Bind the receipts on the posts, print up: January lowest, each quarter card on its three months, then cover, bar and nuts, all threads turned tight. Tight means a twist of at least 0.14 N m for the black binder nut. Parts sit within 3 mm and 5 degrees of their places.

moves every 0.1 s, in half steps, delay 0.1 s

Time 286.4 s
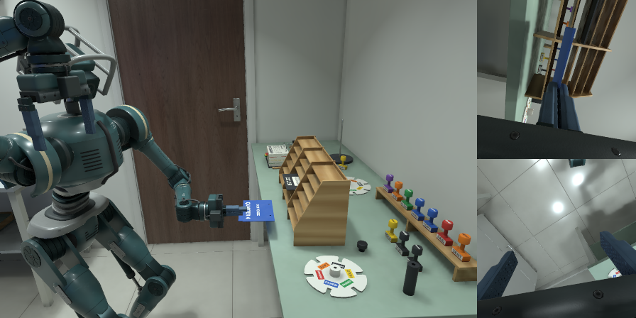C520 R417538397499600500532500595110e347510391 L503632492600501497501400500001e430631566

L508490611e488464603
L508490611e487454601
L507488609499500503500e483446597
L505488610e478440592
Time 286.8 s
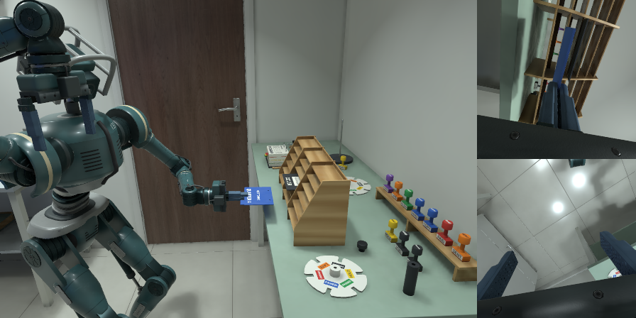C520 R417538397499600500532500595110e347510391 L505629515600502497502400500001e428624588

L507488609e477432586
L510490610501498502500e476424580
L512490611e477416573
L513490608e480410565
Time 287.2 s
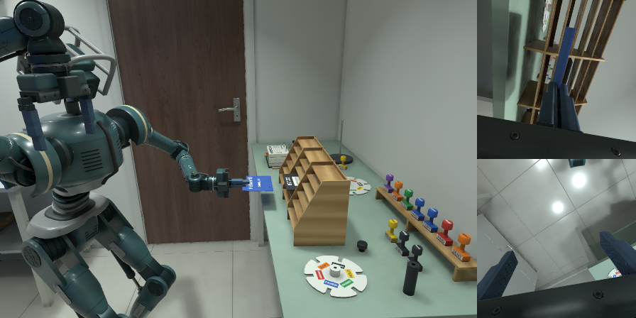C520 R417538397499600500532500595110e347510391 L507627539600504498504400500001e423609608

L513490608499498503500
L516490609
L520490609
L522490608501500502500
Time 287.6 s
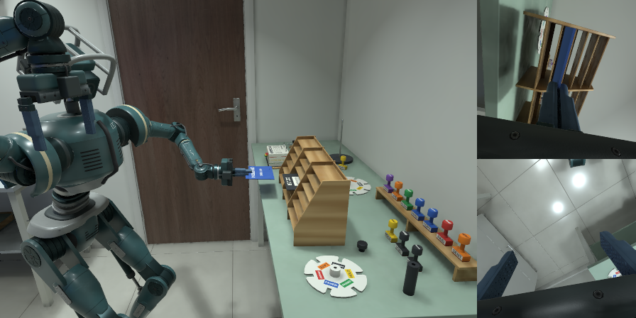C520 R417538397499600500532500595110e346510391 L511625563600506499506400500001e419589620

L522490608
L524488607499498503500
L526490606499498503500
L528492607
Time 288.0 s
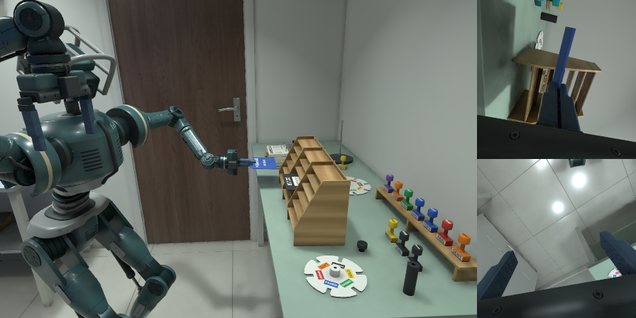C520 R417538397499600500532500595110e346510391 L516622586600507499507400500001e417571624

L530492606501500502500
L530490606500498504500
L530490606
L530490606
